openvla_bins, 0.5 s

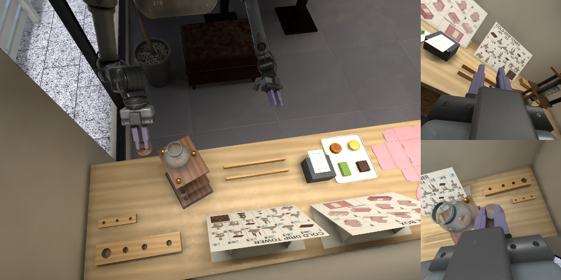R -220 15 777, 6 94 33, -100 7 -4, 16. L 301 -165 1088, 16 94 -30, -87 -1 -49, 26. Base. Camera 1164, 0 -43 -90

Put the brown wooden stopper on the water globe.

199 115 82 130 122 118 0 128 128 128 128 128 128 70 128 128 128
